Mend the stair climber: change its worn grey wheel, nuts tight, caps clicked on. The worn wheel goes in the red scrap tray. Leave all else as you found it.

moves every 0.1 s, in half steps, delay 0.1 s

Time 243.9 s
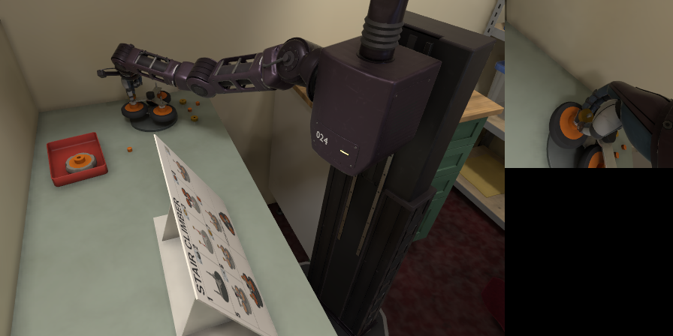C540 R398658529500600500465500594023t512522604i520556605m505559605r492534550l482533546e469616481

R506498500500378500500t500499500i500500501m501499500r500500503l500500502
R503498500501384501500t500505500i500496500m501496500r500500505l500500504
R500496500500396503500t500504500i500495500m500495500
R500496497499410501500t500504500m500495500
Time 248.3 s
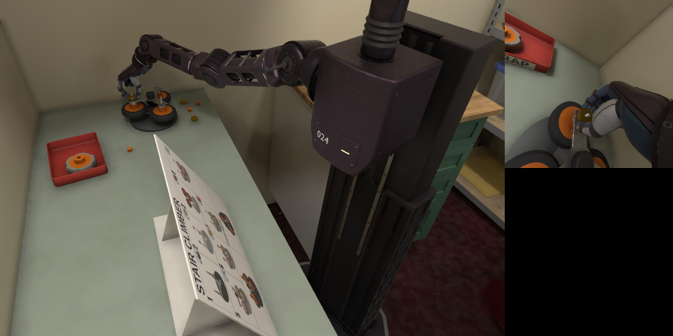C540 R398658530500600500400500506021t513522604i520555605m505556605r492534555l482533550e476614491

Rt501521493
Rt501521493i499490497m499493498r500500498l501500498
Rr500500498l501500498
R502496496r500500498
R502496496501502501500r500500498l500500498
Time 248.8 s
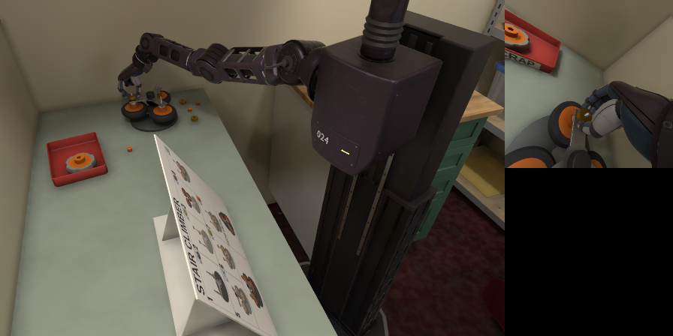C540 R398658530501600500400501503018t513523604i521555605m505554604r492534551l483533546e475611492

R502496496501526501500
R502496496500560500500i498490497r500500498l500500498
R502498496500586500500
R502498496500606500500
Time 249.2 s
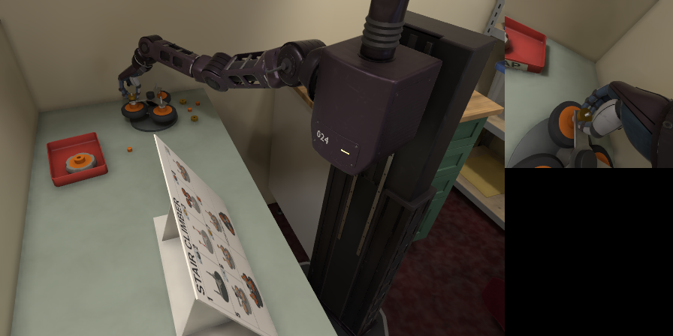C540 R398658530501600500404501528018t511524604i520555605m504554605r492533549l482533544e478617491

R502498496500620500500
R500498497501622501500r499501499l500501499e447494446
R499498496503616500500
R500496494503588500500t502510498i499495499m500497499
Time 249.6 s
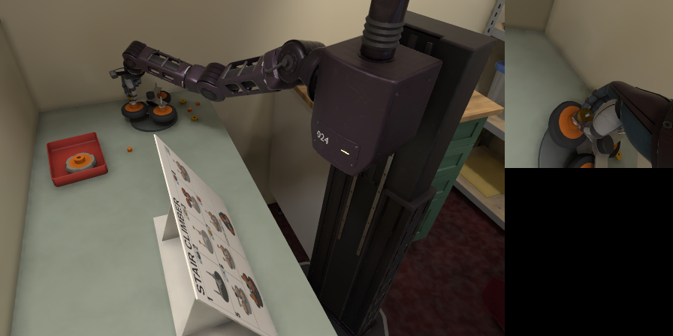C540 R398658530500600499453501588018t510524604i520555605m504554605r492534548l482533543e474621485

R503496497503546500500t501500500i500501500m500499500r501499501l500499501
R503498497500488500500t501498500i500502500m500501500
R503498497500434500500t501496500i500504500m500504500e542544524
R504498499500396500500t501497500i500504500
